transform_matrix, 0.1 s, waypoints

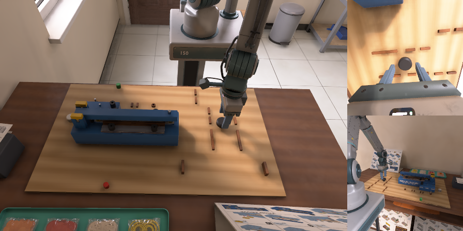R 502 59 56, 0 0 -100, -100 1 0, 56. Base. Camera 978 -125 646, -63 2 -77, 0 100 3
matrix: -0.012 -1.000 0.002 0.502 -1.000 0.012 -0.002 0.059 0.002 -0.002 -1.000 0.056; gripper: 0.056
base: 0.000 0.000 0.000

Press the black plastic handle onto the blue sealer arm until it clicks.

matrix: -0.012 -1.000 0.003 0.502 -1.000 0.012 -0.008 0.058 0.008 -0.003 -1.000 0.057
base: 0.000 0.000 0.001
